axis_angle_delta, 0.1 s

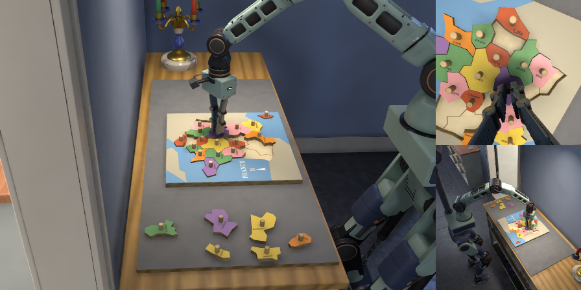R 560 -259 859, 0 0 -100, 58 -82 0, 10. Base. Camera 681 1034 1650, -8 -83 -55, -100 8 3

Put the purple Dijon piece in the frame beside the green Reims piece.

position: 0.0 0.0 -0.3; gripper: 0.0
